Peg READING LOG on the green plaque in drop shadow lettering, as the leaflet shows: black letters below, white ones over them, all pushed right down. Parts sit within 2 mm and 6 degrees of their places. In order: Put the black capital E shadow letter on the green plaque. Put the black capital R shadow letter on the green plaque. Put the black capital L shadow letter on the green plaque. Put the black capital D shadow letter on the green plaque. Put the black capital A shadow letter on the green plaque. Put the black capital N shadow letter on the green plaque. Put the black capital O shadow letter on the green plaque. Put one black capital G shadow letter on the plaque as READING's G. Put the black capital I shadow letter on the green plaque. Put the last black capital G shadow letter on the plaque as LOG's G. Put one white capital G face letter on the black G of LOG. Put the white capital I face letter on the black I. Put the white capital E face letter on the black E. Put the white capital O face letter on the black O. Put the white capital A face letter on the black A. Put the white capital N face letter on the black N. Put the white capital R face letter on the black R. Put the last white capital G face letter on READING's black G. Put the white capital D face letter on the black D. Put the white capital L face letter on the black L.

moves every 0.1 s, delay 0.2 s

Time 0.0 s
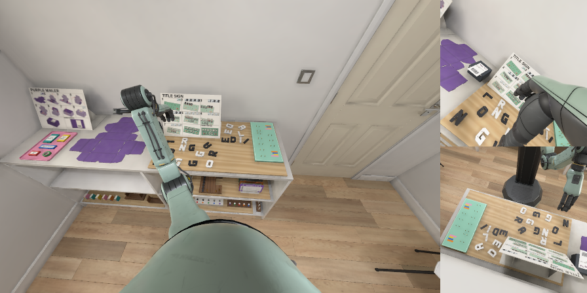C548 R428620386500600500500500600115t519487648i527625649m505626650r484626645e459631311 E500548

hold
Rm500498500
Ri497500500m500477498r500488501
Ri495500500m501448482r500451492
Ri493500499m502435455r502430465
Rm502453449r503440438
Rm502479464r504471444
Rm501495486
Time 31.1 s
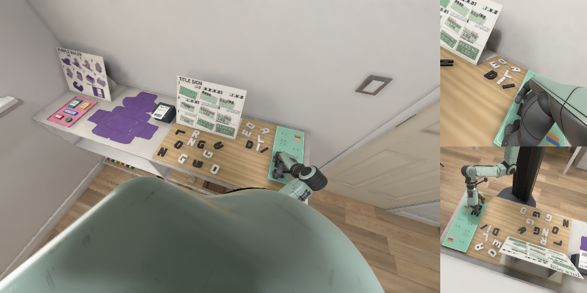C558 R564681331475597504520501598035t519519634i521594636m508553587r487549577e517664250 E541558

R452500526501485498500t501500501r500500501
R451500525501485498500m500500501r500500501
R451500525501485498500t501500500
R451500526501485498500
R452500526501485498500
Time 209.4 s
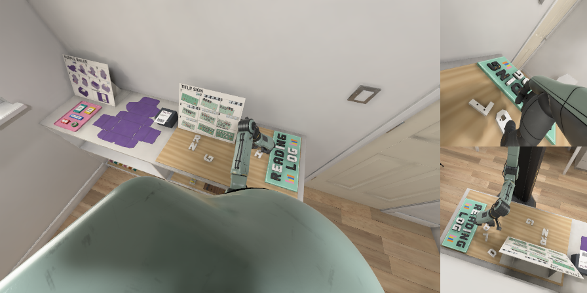C558 R562694363500600502597500477027t522524629i522588630m508553589r487549579e515655284 E541558

R498500496509511496500
R498503496510512495500
R497512497511512495500
R498520498510510495500
R499527498505506497500
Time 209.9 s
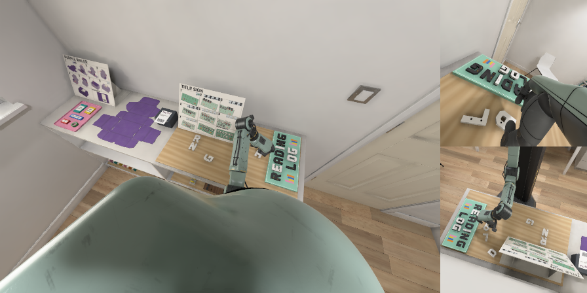C558 R561696363510598518587500450027t522524629i522588630m508553589r487549579e513657281 E541558

R500527499
R500519499
R500510500500500500500
hold
hold
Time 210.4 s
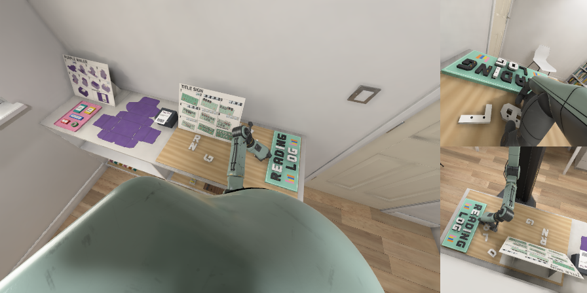C558 R561707362514597521584500445027t522524629i522588630m508553589r487549579e512658278 E541558

hold
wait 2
Rt500503499i500498500
Rt500507499i501494500
Rt500510499i501491500
Rt500504500i500499500
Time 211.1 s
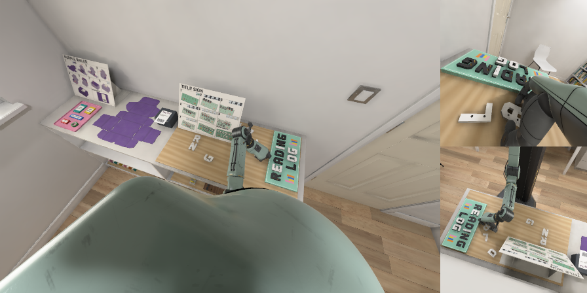C558 R561708362514597521584500445023t522527629i522586630m508553589r487549579e512658278 E541558

Rt500501499i500499499m500500499r500500499
Rt501504498i501495498m500500496r500500496
Rt500506497i501492497
Rm500500496r500500496
R500499500t500509498i501491498m500500496r500500497
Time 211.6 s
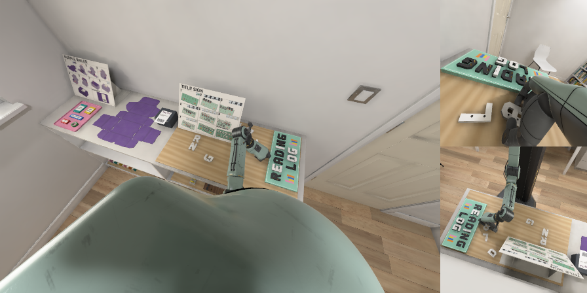C558 R561708362514597521584500445019t523530628i523583630m508553586r487549576e512658278 E541558

R500495500m500500496r500500497
R500489500m500500496r500501497
R500479499500499500500m500500496r500501497
R502472498500496500500
R506475496500490500500i502491496m500500497r500501497
